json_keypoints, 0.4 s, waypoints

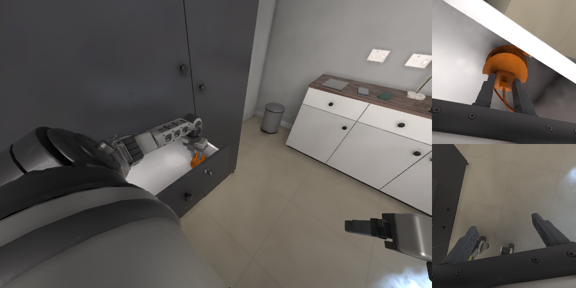R 376 -97 319, 37 17 -91, 42 -91 0, 94. L 411 500 62, 0 0 -100, 30 -95 0, 30. Base. Head 44 42. Camera 100 58 624, 53 52 -67, 70 -72 0
{"right": {"points": [331.6, -117.8, 428.6, 352.1, -45.7, 318.9, 400.1, -149.1, 319.2]}, "left": {"points": [411.5, 499.3, 181.8, 418.6, 475.8, 61.7, 403.7, 523.4, 61.8]}, "base": [0.0, 0.0, 0.000], "head": [0.773, 0.733]}

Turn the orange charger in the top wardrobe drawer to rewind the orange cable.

{"right": {"points": [331.7, -117.7, 428.7, 352.2, -45.7, 318.9, 400.2, -149.1, 319.2]}, "left": {"points": [421.2, 500.4, 181.8, 427.8, 481.9, 61.7, 413.8, 519.5, 61.8]}, "base": [0.1, 0.0, 0.000], "head": [0.770, 0.733]}
